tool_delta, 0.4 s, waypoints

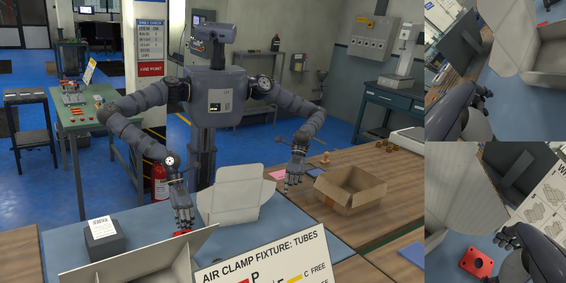R -55 768 984, 0 100 0, 47 0 -88, 64, tips 15 7 124, 21 86 126, 4 86 126, -12 86 121, -28 89 109. L 370 717 1179, -3 100 -6, 36 7 93, 70, tips 15 12 123, 15 -103 125, 6 -43 74, -10 -40 67, -21 -39 61. Base. Camera 851, 3 41 91, 100 -6 0

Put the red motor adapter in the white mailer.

R499500542500500501499t500500500m500499500r500500500l500501500 L479476510499500494492t501496501i500502500m500500500r500500500l500500498 B500500500
